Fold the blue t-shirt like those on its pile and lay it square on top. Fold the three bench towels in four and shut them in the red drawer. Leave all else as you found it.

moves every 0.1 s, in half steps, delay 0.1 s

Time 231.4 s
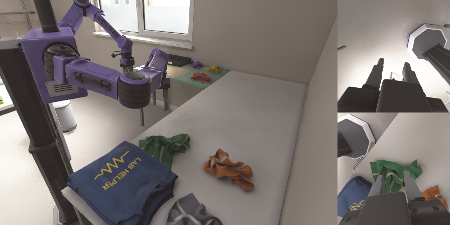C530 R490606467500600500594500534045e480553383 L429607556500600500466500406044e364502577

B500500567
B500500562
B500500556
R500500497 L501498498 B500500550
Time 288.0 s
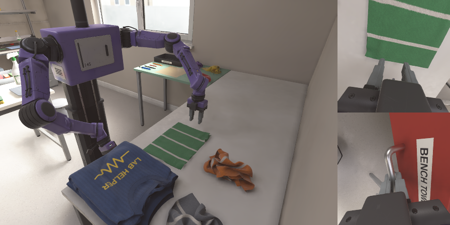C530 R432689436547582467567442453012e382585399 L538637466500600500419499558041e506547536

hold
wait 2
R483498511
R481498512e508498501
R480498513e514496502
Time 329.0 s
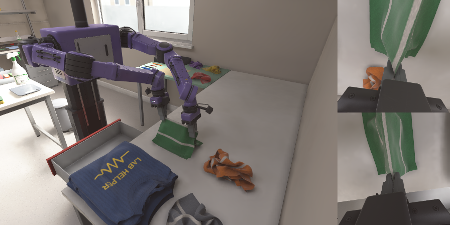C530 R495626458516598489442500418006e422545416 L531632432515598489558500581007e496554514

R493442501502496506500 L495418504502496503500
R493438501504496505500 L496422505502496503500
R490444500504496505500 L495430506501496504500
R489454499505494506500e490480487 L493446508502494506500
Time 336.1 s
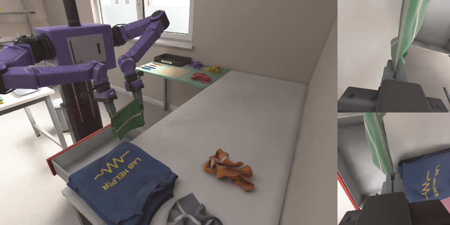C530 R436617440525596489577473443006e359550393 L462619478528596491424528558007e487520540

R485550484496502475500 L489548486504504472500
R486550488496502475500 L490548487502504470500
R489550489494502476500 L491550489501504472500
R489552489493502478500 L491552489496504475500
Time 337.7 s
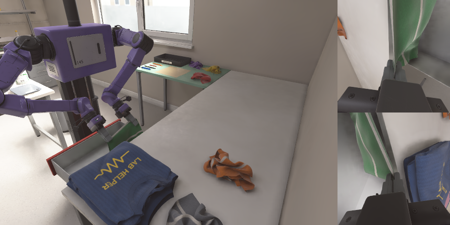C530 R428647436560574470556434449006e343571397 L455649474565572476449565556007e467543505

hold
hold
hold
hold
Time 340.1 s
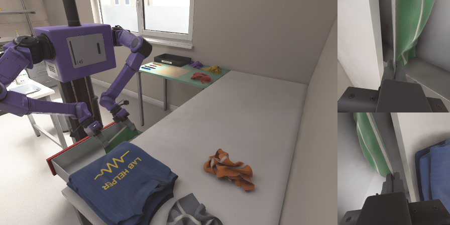C530 R421656436553581476562443446006e349564394 L449658474558580483441555559007e465549504

R465528527512496519500 L464530528512494519500
R464530525513496517500 L464530528513494517500
R464530525513498517500 L464532525513494517500
R464534525515498519500 L466532524513494517500
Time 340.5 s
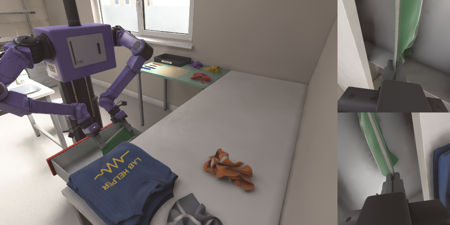C530 R415661440545588484569455443006e349564394 L442663479550586492434544561007e466553505

R466536524513496520500 L467536523513494520500
R470538523513496520500 L468538525513494520500e508532514
R470538523513496520500 L470540523513494520500e511534517
R472540522514498522500 L470540523513494520500
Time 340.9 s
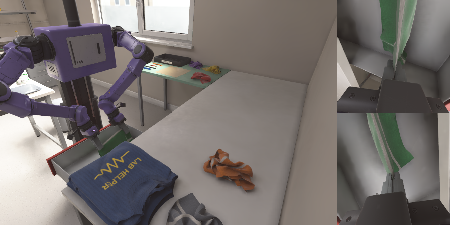C530 R409668444534594492575468442006e352565395 L436670483539592501427530561007e467558507

R473540521516496521500 L472538519513494520500
R477538516515496519500 L475538517513496520500
R480536513512496516500 L481536515512496516500
R483532511509498515500 L484534512511496514500
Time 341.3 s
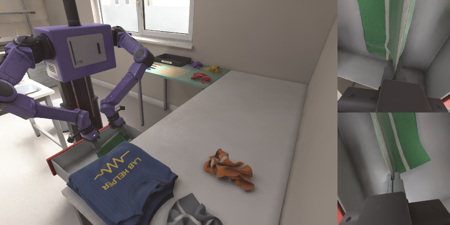C530 R405675448523597501579482441006e356565396 L432677486528596509422517561007e468564509

R486530511508498514500 L486530511510496513500
R489528509509498511500 L491526507507496512500
R492524506507498509500 L492524506506496511500e503524513
R495518504506500508500 L495518504503498508500e500522510
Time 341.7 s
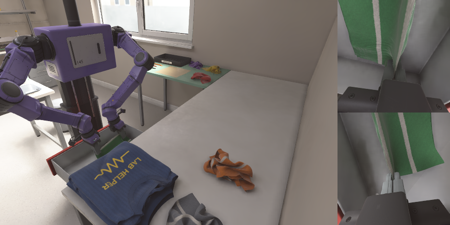C530 R403680449515599506581491441006e361567397 L430682488521597515420508559007e467568511

R497512502 L497512502504498505500
R498506501502500503500 L498506501
hold
hold
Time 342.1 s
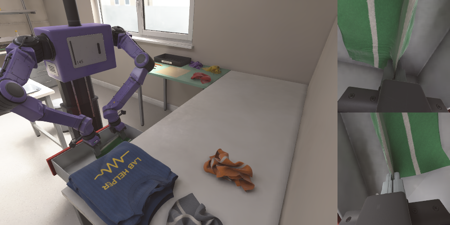C530 R402682450513599508581495441006e362567397 L429683488519597517419505559007e467570512

hold
R500498500 L500498500
R502490499 L502490499
R503478498 L503478498
R506462495 L508462497
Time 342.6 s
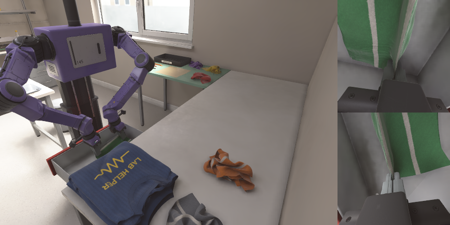C530 R402680449513599508581495441006e362566397 L430682488519597517419505559007e468569512

R509450493 L511450494e522460503
R514436489 L515436491e526452505
R519428488 L517428487e525450506
R522424486e482450486 L522424486e527442509
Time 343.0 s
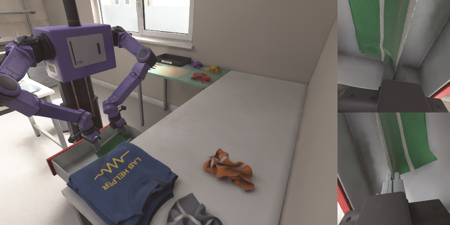C530 R405670448513599508581495441006e360558394 L432671486518597516419505559007e472561512

R523426484499500498500 L523426484e526440510
R528426484 L528426484e524440512
R531426484 L531426481e520446512
R534428481 L535428483e522446518
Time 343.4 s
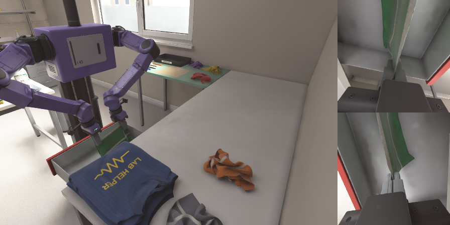C530 R409656445514599508581493441006e357550392 L437658483518597516419505559007e476550514

R537428482 L538428483e520448520
R539430482499500498500e500470500 L539430482499500498500e520448522
R541430484e498456501 L539430482e520450525
R541432484 L541432484
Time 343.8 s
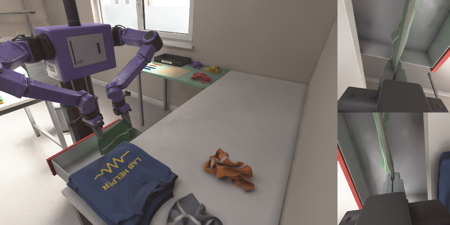C530 R416643442514599507581493441006e356542392 L443645480519597516419506559007e480541518

R542430485499500498500 L542432485500502497500
R543430490 L545430490
R546428494499500498500 L546428494499500498500e517452538
R549428498499500498500 L550428499499500498500e520458545
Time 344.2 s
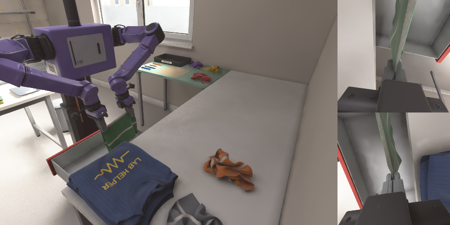C530 R424631440515599507581492441006e358533393 L451633478520597515420507560007e483532524

R554428501 L554430501e518458549
R556434504499500498500 L558436506500500497500e516460551
R559442505498500497500 L559442505499500498500e514464550
R561452503 L561450503e514476547
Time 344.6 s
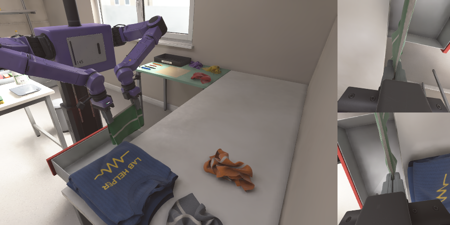C530 R434619440516599506580490441006e362527395 L461621479521597514420509559007e486525533

R564462501 L564462501499500498500e513484543
R567470501 L568472500e513492540
R573476499 L574478501500500497500e513498536
R577480501 L578482500e513502536
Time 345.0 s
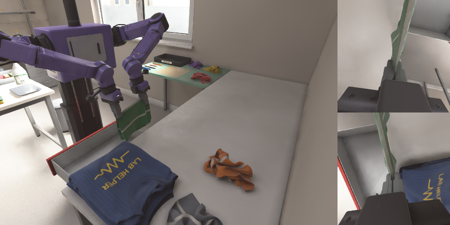C530 R445613440517598505580490441006e370524398 L473615479522597514420510559007e488523540

R581484500 L581484500e513506536
R583484499 L583486499
R584488498 L584488498
R584490493e555518525 L585490495
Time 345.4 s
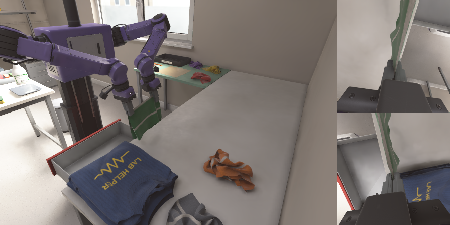C530 R460610440516598506580490441006e381525403 L488612479522596514420510560007e490524546

R583492489 L584492491
R579496484498500501500 L580496486498500501500
R577500481497500502500 L577502481497500502500e507526502
R574508478495500504500 L574508478496500505500
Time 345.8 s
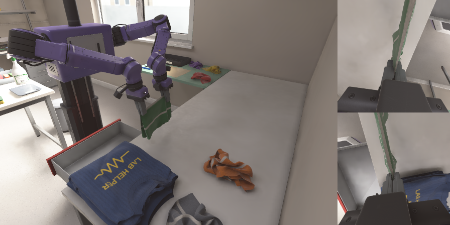C530 R475609438515599505581490441006e391529408 L502611476521597514420509559007e491526547

R573514476496500505500 L571516478495500506500
R568520473495500506500 L567518476495500506500
R560520473 L557520476496500505500
R546518477495500504500 L544516478498500504500
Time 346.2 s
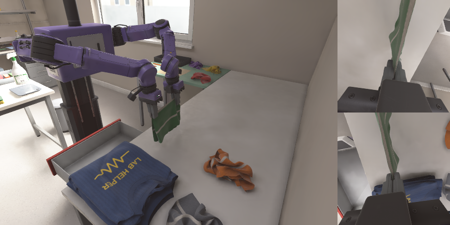C530 R487612434511599503581492442006e401534417 L515615473517598511420507559007e491532544

R531512481 L531512484497500502500
R516508488 L517506489
hold
hold
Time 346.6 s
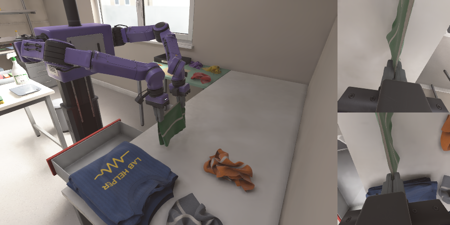C530 R491614432511599502581493442006e405537421 L519616470516598510420507559007e491534542

hold
hold
hold
hold
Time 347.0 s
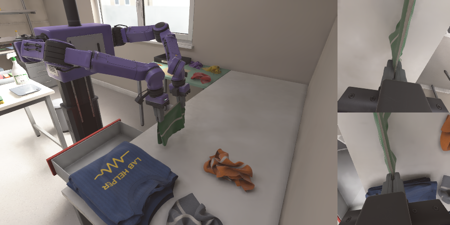C530 R491614432511599502581492442006e405537421 L519616470516598510420507559007e491534542

hold
hold
hold
hold
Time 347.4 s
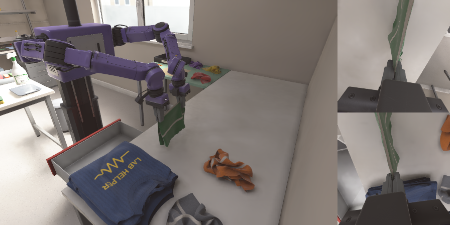C530 R491614432511599502581492442006e405537421 L519616470516598510420507559007e491534542

hold
hold
hold
hold
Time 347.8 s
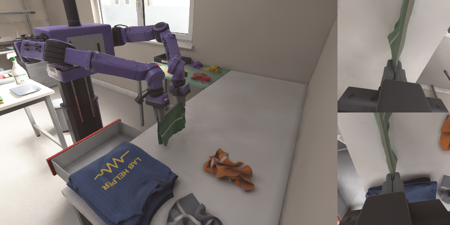C530 R491614432511599502581492442006e405537421 L519616470516598510420507559007e491534542

hold
hold
hold
hold
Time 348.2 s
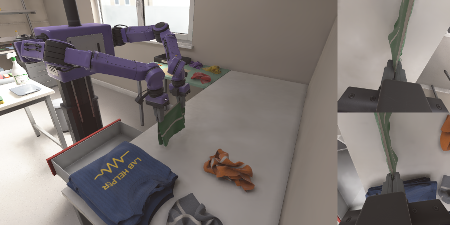C530 R491614432511599502581492442006e405537421 L519616470516598510420507559007e491534542

hold
hold
hold
hold
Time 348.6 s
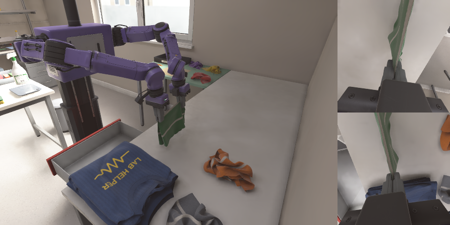C530 R491614432511599502581492442006e405537421 L519616470516598510420507559007e491534542

hold
hold
hold
hold
